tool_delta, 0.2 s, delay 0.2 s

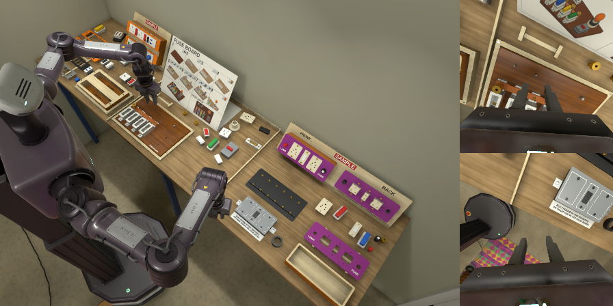R -48 1137 442, 0 100 0, 98 0 -19, 37. L -378 1177 1043, 0 100 0, 93 0 -38, 32. Base. Camera 1270, 0 85 53, 100 0 0

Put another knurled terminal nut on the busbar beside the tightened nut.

R500500500 L513544500500501415500 B500500500
